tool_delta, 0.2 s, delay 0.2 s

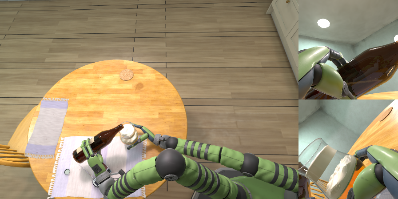R -170 1068 350, -95 3 -31, -31 0 95, 94, tips 14 -11 146, 23 101 144, 6 96 144. L -324 986 289, -34 42 84, 47 85 -24, 79, tips 13 8 144, 22 -86 144, 6 -86 144. Camera 1152, -4 87 49, 100 5 0

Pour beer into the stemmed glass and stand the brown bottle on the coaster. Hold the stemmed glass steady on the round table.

R501500500500500500485t501510502i499488500m501492499 L539456518497509489485t502470504i499521497m500511498
